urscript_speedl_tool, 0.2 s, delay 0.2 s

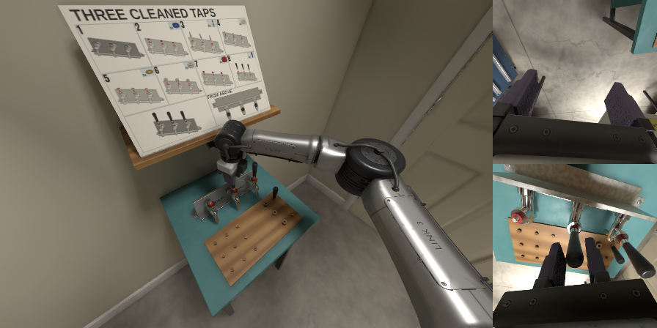R -48 433 385, -4 100 5, 48 -3 88, 30. L -398 250 -10, 0 100 0, 95 0 32, 94. Base. Head -19 44. Camera 1425, 0 69 72, 100 0 0

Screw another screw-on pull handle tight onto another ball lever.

speedl(in_tool([0.000, 0.000, 0.000, 0.00, 0.00, 0.00]), a=5) # right
rq_move(255) # right
speedl(in_tool([0.000, 0.000, 0.000, 0.00, 0.00, 0.00]), a=5) # left
rq_move(0) # left
set_base([0.000, 0.000, 0.00])
set_head([0.00, 0.00])
